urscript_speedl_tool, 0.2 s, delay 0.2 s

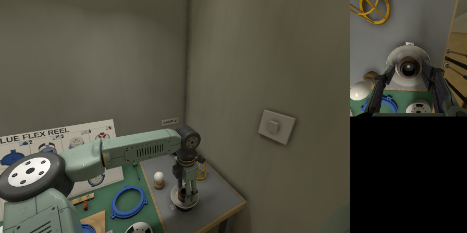R 38 472 382, 0 100 0, 49 0 -87, 64. Base. Camera 534, 0 37 93, 100 0 0

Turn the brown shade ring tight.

speedl(in_tool([0.000, 0.000, 0.000, 0.00, 0.00, -2.20]), a=5)
rq_move(118)
set_base([0.000, 0.000, 0.00])
